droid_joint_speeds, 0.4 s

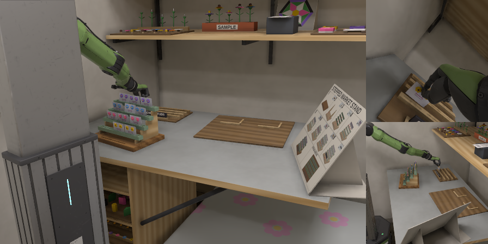R joints 5 56 38 -35 75, 308 -810 79, -4 -34 -94, 21 -92 32, 0, tips 21 47 122, 21 58 126, 6 34 78, -10 33 67. Torso joints 778. Base. Camera -1085 539 559, 61 -74 -30, -78 -63 -3

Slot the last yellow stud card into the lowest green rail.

[-0.12, 0.07, 0.14, -0.25, 0.07, 1.00, 0.000, 0.000, 0.000, 0.000, 0.000, 0.000, 0.000, 0.000, 0.000, 0.000, 0.000, 0.000, 0.000, 0.000, 0.000, 0.000]
